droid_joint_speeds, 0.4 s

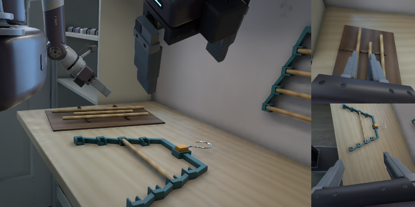R joints 38 3 28 130 56 51 -10, 303 -193 281, 23 64 -73, 92 10 38, 94. L joints 68 62 14 93 103 47 15, 379 551 92, 77 0 -64, 1 -100 1, 27. Torso joints 839. Base. Camera 131 -526 315, 37 90 -23, 93 -37 7

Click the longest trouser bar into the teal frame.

[0.00, 0.00, 0.00, 0.00, 0.00, 0.00, 0.00, 0.00, 0.01, 0.01, -0.01, -0.02, 0.01, -0.01, 0.04, 0.72, 0.000, 0.000, 0.000, 0.000]
